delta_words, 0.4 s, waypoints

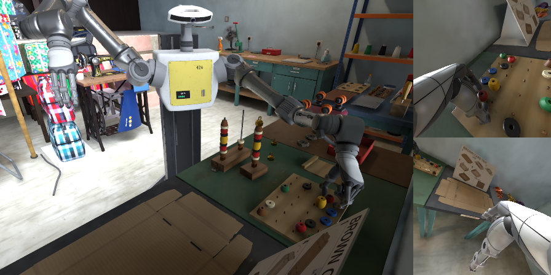R -411 227 731, 0 100 0, 34 0 -94, 104, tips 9 -10 133, 25 112 135, 7 113 135, -11 113 131. L 377 490 570, -35 94 -6, -16 0 99, 22, tips 15 -24 122, 17 -78 123, 7 -47 80, -11 -43 71. Base. Camera 1305, 1 44 90, 100 -1 0

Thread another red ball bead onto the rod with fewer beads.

R right 0t500500500 L right 0 close 8t501495500i501505500m500500499r500500499 B500500500
